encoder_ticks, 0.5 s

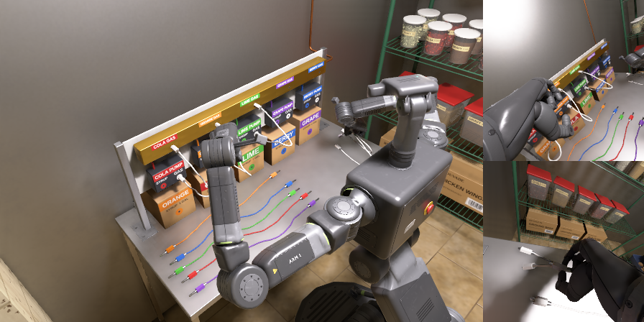R joints 94 62 -109 106 60 -103 161, 431 -434 69, 23 -9 -97, -36 -93 0, 4, tips 18 33 106, 19 59 109, 6 45 63, -10 41 57, -22 41 51. L joints 94 88 -41 111 124 -75 8, 333 311 457, 21 -43 -88, -78 46 -41, 18, tips 17 -24 106, 17 -70 107, 6 -43 74, -10 -41 66, -21 -39 59. Torso joints 311. Base. Camera -333 810 1103, 61 -46 -64, -64 -76 -6
3123,2752,803,3254,2736,875,3878,4,18,33,106,19,59,109,6,45,63,-10,41,57,-22,41,51,3116,3049,1584,3310,3458,1199,2140,18,17,-24,106,17,-70,107,6,-43,74,-10,-41,66,-21,-39,59,311,0,0,2048

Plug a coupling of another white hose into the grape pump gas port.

3220,2762,856,3283,2812,778,3828,0,19,46,100,21,43,100,6,45,63,-10,42,56,-21,41,51,3116,3049,1584,3311,3458,1200,2140,19,16,-24,107,17,-70,108,6,-44,74,-10,-41,66,-21,-39,59,311,0,0,2048
